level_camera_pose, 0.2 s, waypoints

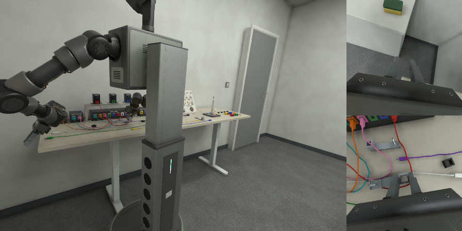R -344 361 1336, -37 84 41, 74 0 67, 25. L -726 376 785, -48 78 -41, -65 0 76, 29. Base. Camera 429, 1 23 97, 100 -6 0
R414590584463584541574500567025 L319594446452578459435500576029 B500500500

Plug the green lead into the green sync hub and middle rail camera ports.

R417590577463584540574500568000 B501500499
